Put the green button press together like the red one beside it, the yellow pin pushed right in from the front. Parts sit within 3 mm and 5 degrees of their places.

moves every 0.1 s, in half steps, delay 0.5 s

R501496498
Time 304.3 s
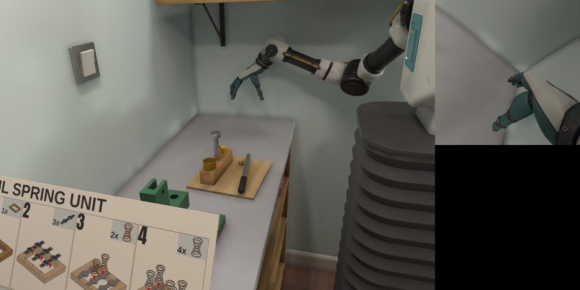C525 R525600576500600500404500529096t515488623i521606624m504606625r487607622l472604602e614573531

hold
Ri501500500r500489501l500498501
Ri502500500m501500500r500458494l502476507
R502496496i502500500m502500500r502437467l506446496
Rm502500500r503450448l507440468
Rl505462455
Rl501489465
Rl500500486
Rr500501495l500501494
R501486498
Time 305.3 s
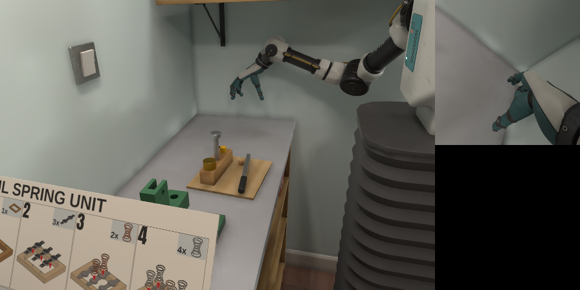C525 R525600576500600500404500529096t515488623i523605624m505606625r488549602l476561605e614573531

R501468498
R501448498
R502436496
R502438496
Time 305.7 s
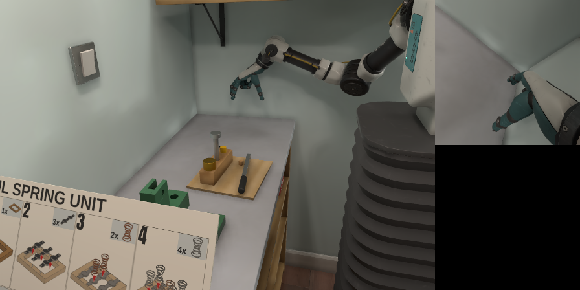C525 R525600576500600500404500529096t515488623i523606624m506606625r490539570l478538563e614573531

R500446496
R501466498
hold
hold
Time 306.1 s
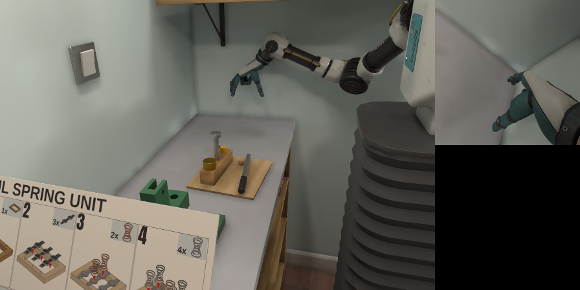C525 R525594577500600500404500529096t515488623i523606624m506606625r490540566l478539560e614570533

hold
hold
hold
R502494496
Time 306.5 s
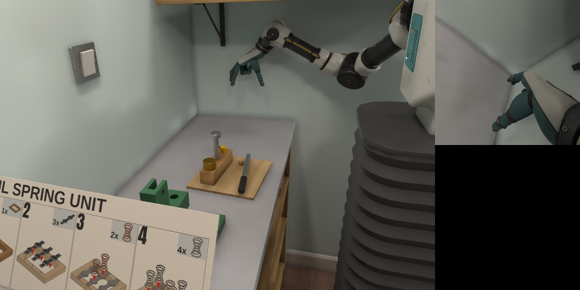C525 R525585576500600500404500529096t515488623i523606624m506606625r490540566l478539560e613568535

R501492494
hold
hold
R502496496
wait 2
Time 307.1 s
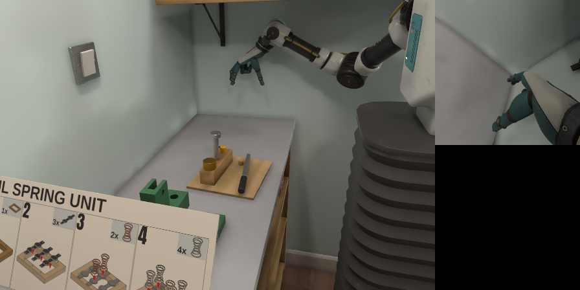C525 R525585576500600500404500529096t515488623i523606624m506606625r490540566l478539560e613568535

B499502502
B494507511
B487515523
B479523537
B472531548
B466537558
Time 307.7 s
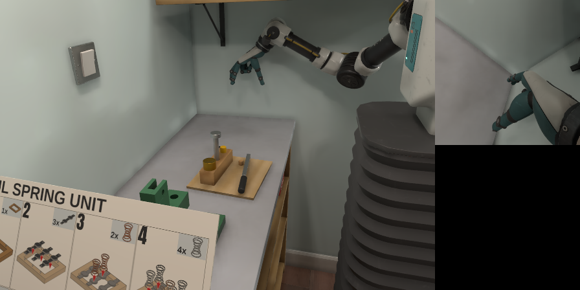C525 R525585576500600500404500529096t515488623i523606624m506606625r490540566l478539560e613568534

B463540563
B460542568
B459543569
B460542569
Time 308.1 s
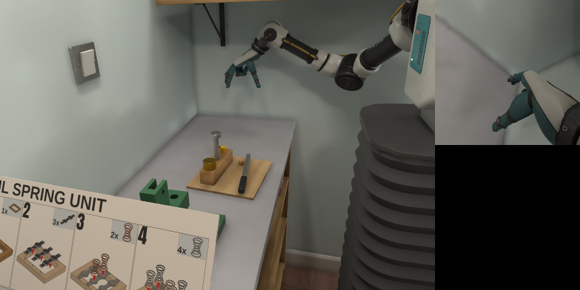C525 R517585560500600499402500521096t515488623i523606624m506606625r490540566l478539560e608568523

B463540564
B467536557
B472530547
B479523537
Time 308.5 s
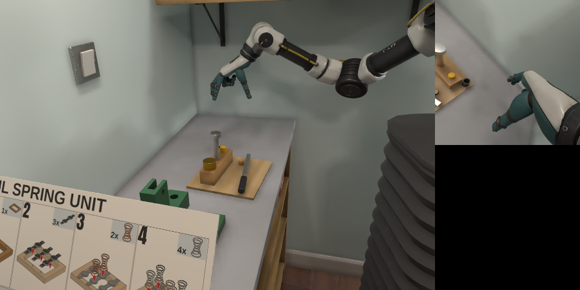C525 R505584518500600500400500503096t515488623i523606624m506606625r490540566l478539560e600568498

B486515524
B494507511
hold
hold
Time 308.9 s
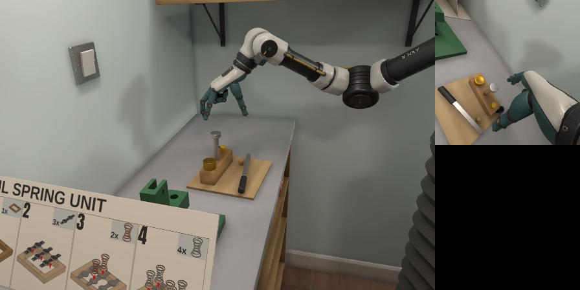C525 R501584476500600500401500485096t515488623i523606624m506606625r490540566l478539560e597568476

hold
hold
hold
hold
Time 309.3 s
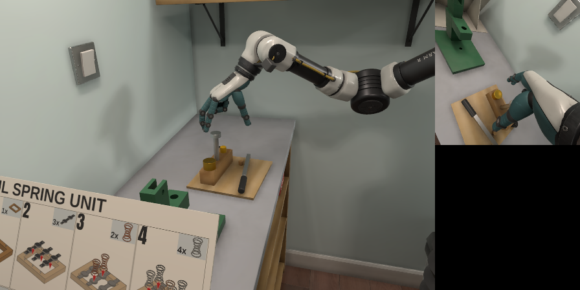C525 R501584463500600500402500479096t515488623i523606624m506606625r490540566l478539560e598568470

hold
hold
hold
hold
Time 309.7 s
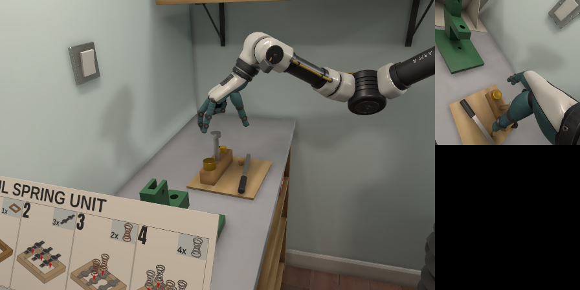C525 R501585463500600500402500479096t515488623i523606624m506606625r490540566l478539560e597568470

R504496495498508504500t500504501i500494501m500495500
R505498494497516505500t500512501i500485501m500488500
R508502493496524509500i500486501m500488500
R506502492494532513500t500513500i501489500m500488500
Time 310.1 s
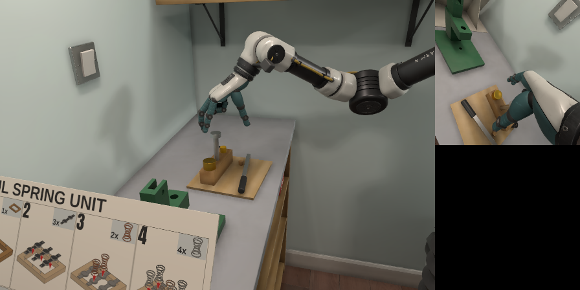C525 R501585463500600500402500479096t515488623i523606624m506606625r490540566l478539560e597568470

R507502490494536513500t500512500i501489500m500488500
R507502490494536513500t500513500i500489500m500488500
R507502490494536513500t500502500i500501500m500497500
R506502492493536514500t500511499i499497499m500496499r500500499l500501499
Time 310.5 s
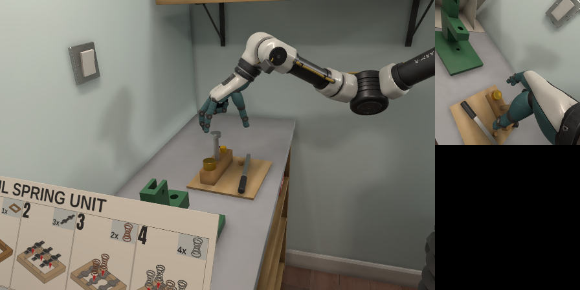C525 R501585462497600498401497488081t515498624i523592626m506596625r490540566l478539560e600569470

R506502492493536514500t500503500i500497500m500495500
R506504492493538514500t500504500m500495500
R506502492493536514500t500507500i500496500m500497500
R506502492493536514500t501520497i499491499m500492498r500500498l501500498
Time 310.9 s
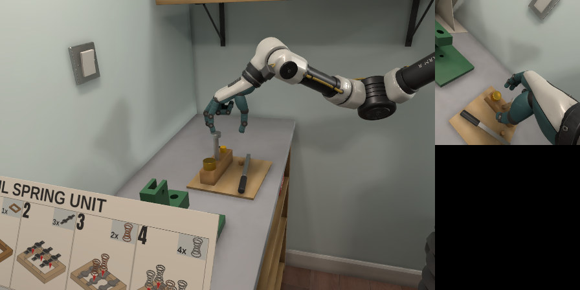C525 R502586461487599496402488514057t515511624i524582626m506583625r490540566l478539560e605574469

R505502494493536514500t500499500i500499500m500499500r500500501l501499501
R506502492493536514500i500503500r500500501
R505504494493536514500m500504501
R505502494491536514500
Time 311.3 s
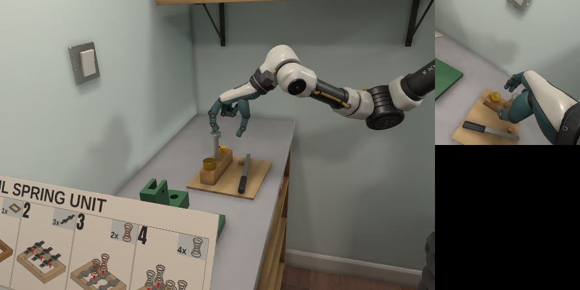C525 R502587460477597495409481536049t515515624i524579626m506579625r490540566l478540559e608581463

R503502493491536514500
R503502493492536516500
R503502493492536516500
R503502495493536514500
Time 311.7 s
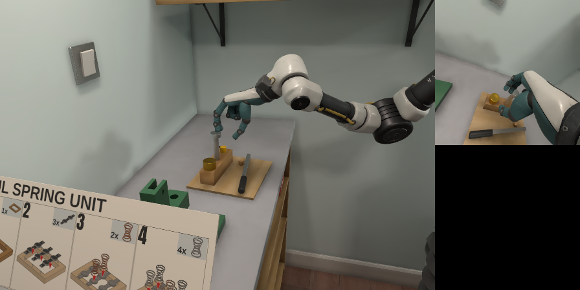C525 R503588459465594497425474561046t515517624i523578625m506577625r490540566l479539560e609587454

R503502495493536514500
R503504493493536514500
R503502493493536514500
R503502493491536514500
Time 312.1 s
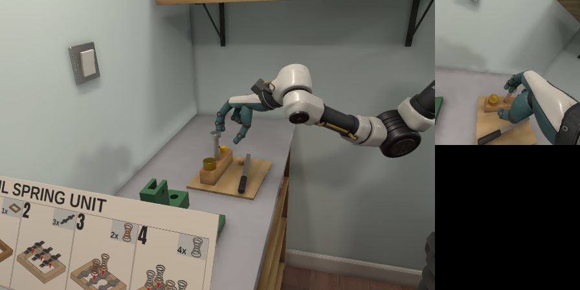C525 R503589458455589502446472579048t515516624i523578625m506578625r490540566l479539560e609591445

R503504495491536514500
R501506494493538514500
R501506494493536514500
R500508491493536514500
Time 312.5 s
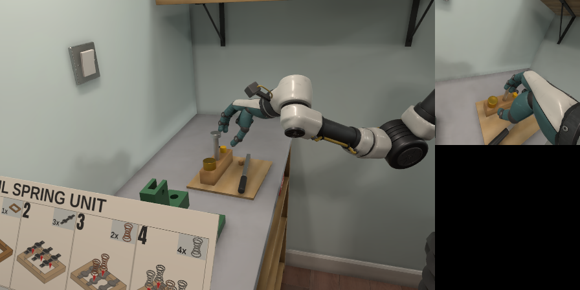C525 R503590457448585509471472591048t515516624i523578625m506578625r490540566l479539560e607593435

R501508494493536514500
R499510493493536514500
R498514495490536515500
R495516496490536515500
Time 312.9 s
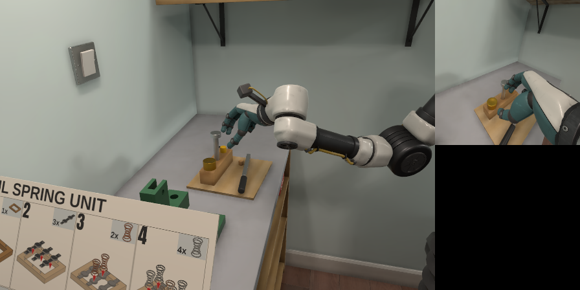C525 R503591457443580519497476597048t515516624i523578625m506578625r490540566l479539560e604592427

R493518497490536515500
R490522497490536515500
R487524500489534514500
R484526501489530513500
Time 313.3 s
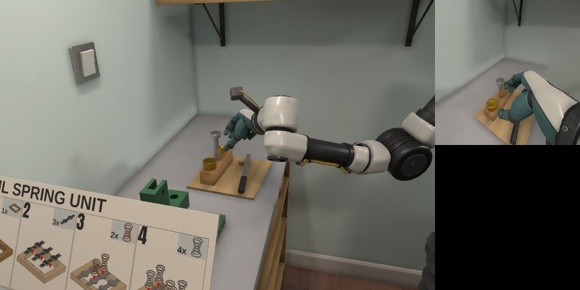C525 R502593456442576528521481596048t515516624i523578625m506578625r490540566l479539560e599590421

R485522504490524511500
R489516504494518508500
R496506503496510505500
hold
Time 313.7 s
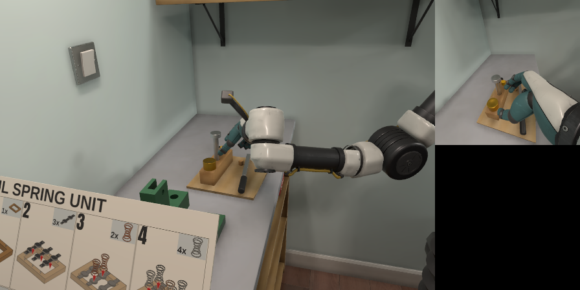C525 R500599456442572538548493587048t515516624i523578625m506578625r490540566l479539560e592586418

hold
hold
hold
R493508505
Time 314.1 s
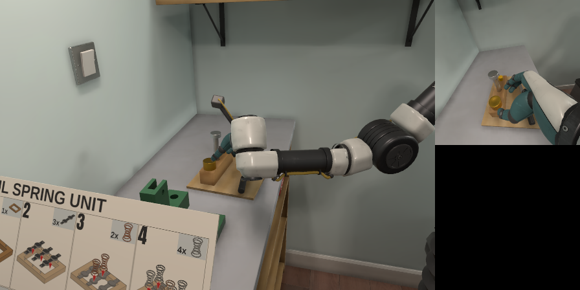C525 R497603457443571542560500580048t515516624i523578625m506578625r490540566l479539560e587581416

R485520513
R478528518
R478528518
R480522515
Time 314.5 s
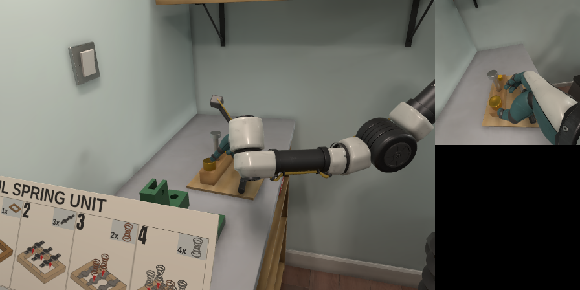C525 R497603457443571542560500580048t515516624i523578625m506578625r490540566l479539560e587581416

R484518510500500500500
R489512508
R492510507
R496504505
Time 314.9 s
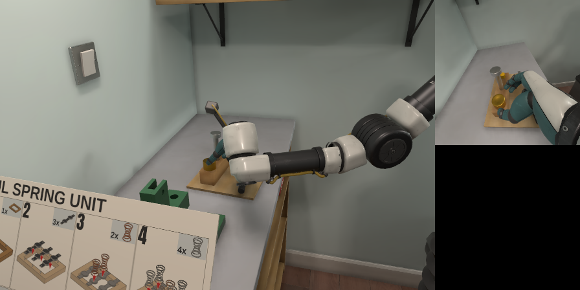C525 R493609461443571542560500580048t515516624i523578625m506578625r490540566l479539560e584578418

hold
hold
Rt500507500i500494500m500494500
Rt500512500i500488500m500488500
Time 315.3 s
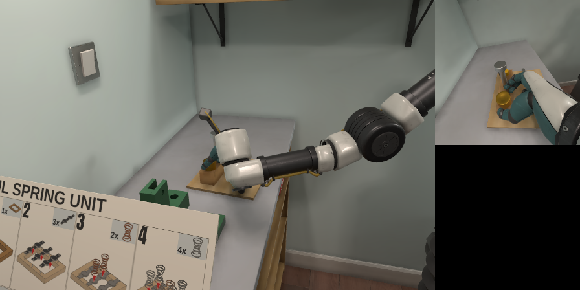C525 R490612463444571542560500580048t515516624i523578625m506578625r490540566l479539560e580575418

Rt500502500i500498500m500498500
Rt500506499i500498499m500498499r500500499l500501499
Rt501514497i500496499m500496498r500500497l500500498
Rt502522494i499491498m500491497l500500497
Rt502519495i499491498r500500497l501500497
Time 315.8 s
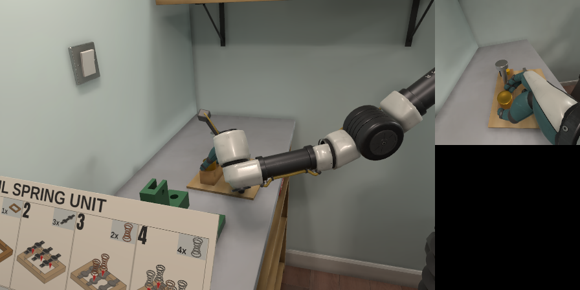C525 R489613463444571542560500580041t515519624i523575625m506575625r490540566l479539560e580574418

Rt502519495i499489498m500490497r500500497
Rr500500497l501501498
Rr500500497l500500498
Rr500500497l500500498
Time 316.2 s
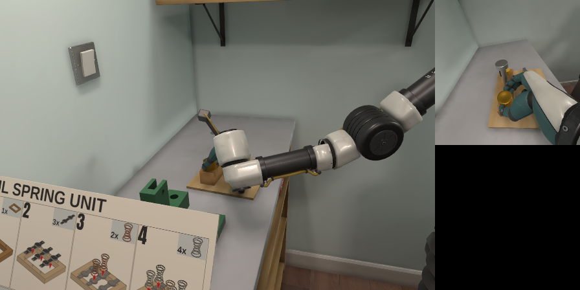C525 R489613463444571542560500580032t515525624i524572625m506572625r490540564l479539558e580574418

hold
Rr500501498l500501498
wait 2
R500494500r499501499l500501499
hold
R503494499
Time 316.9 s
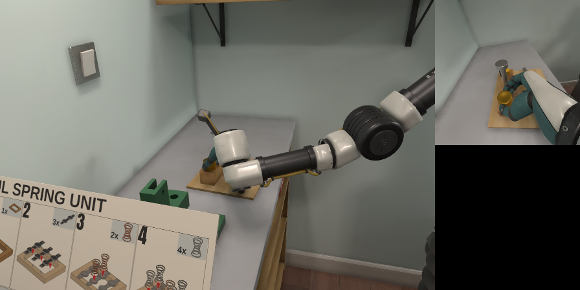C525 R489613463444571542560500580032t515525624i524571625m506571624r491541558l479540552e580574418

Rr500501499l500501499
hold
R503484499
R503468499
R510450494
R523438484
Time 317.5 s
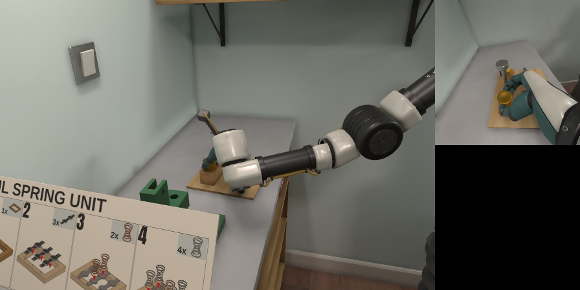C525 R489613463444571542560500580032t515524624i524571625m506571624r490542557l478541551e580574418

R532438475500494500500
R533442474502484501500
R531456468502474501500
R525470461502466501500
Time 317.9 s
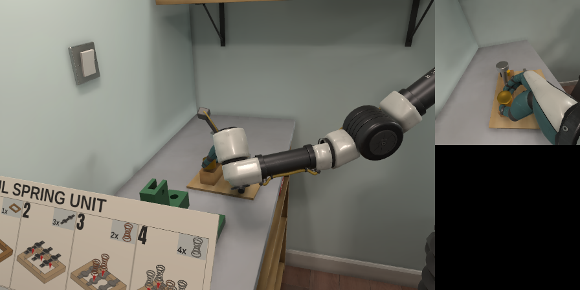C525 R489610463444571542560500580032t515524624i524571625m506571624r490542556l478542551e581575418

R518484449500460500500
R511494436500458500500
R507504426500460500500
R504512422500460500500
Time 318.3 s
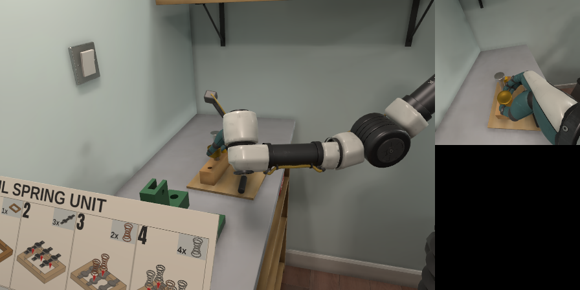C525 R495598458440571537552500585032t515524624i524571625m506571624r490542556l478542551e589582418

R501516420498458499500
R496518420498458499500
R493520421497458501500
R491524422499460502500
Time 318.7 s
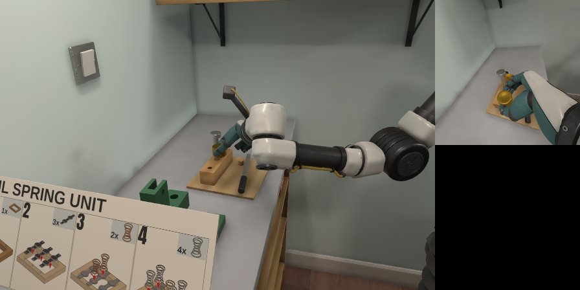C525 R497597446432571519526500596032t515524624i524571625m506571624r490542556l478542551e599590415

R488524423499460502500t503520495m499491498r500501499
R485526424500458500500
R480524426500458500500
R476524431501460503500
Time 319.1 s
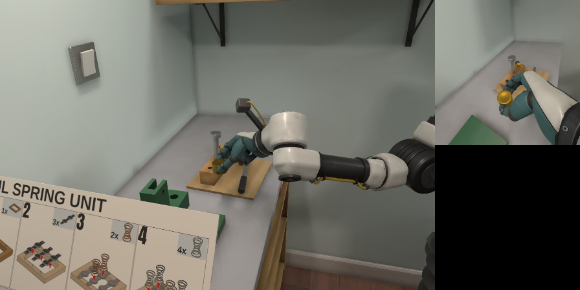C525 R497601431430572500501501600032t515524624i524571625m506571624r490542556l478542551e606593409

R469522441501466503500
R464518459502478501500
R459512469500488500500
R458510476
